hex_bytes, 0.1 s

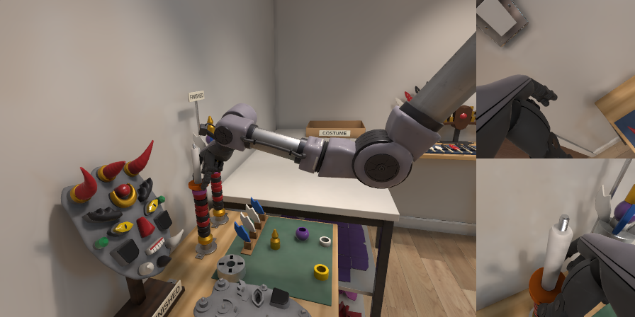R -125 280 675, -35 91 -22, -40 6 92, 35, tips 16 12 124, 23 79 126, 5 45 63, -12 43 56, -28 40 51. L -323 218 -53, 0 100 0, 94 0 -34, 96, tips 15 12 123, 26 -105 124, 5 -106 125, -16 -106 122, -40 -102 103. Base. Camera 500, -2 30 95, 100 6 0

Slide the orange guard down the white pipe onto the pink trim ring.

7E18007FB7FA7D1800A1B800800800800800800800800800800800800800800800800800800800800800000800800800800800800800800800800800800800800800800800800
